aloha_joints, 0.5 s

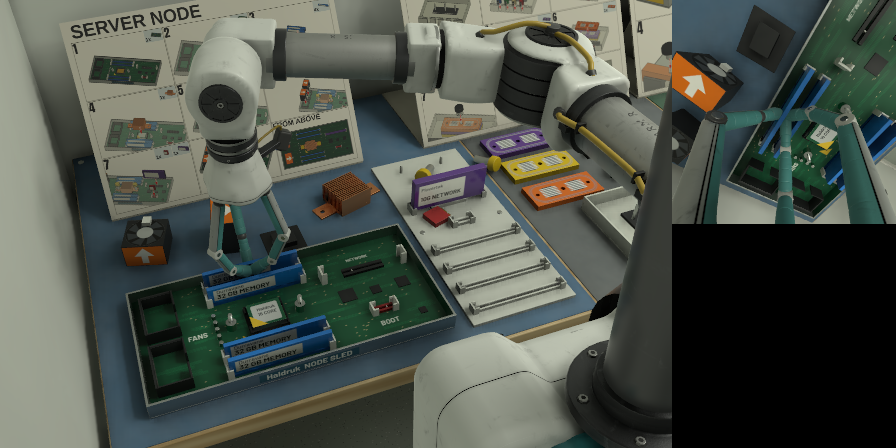R joints 95 5 -87 76 -94 93 70, 536 139 881, 4 0 -100, -100 -1 -4, 1, tips 0 -9 198, 4 5 197, -4 5 197. Torso joints 273. Camera -167 242 1575, 71 -23 -66, -33 -94 -2
[1.662, 0.090, -1.511, 1.334, -1.644, 1.616, 1.228, 0.01, 0.000, -0.009, 0.198, 0.004, 0.005, 0.197, -0.004, 0.005, 0.197, 0.273]

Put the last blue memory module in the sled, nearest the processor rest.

[1.662, 0.088, -1.511, 1.331, -1.643, 1.617, 1.226, 0.04, 0.000, -0.015, 0.200, 0.012, 0.007, 0.199, -0.012, 0.007, 0.199, 0.273]
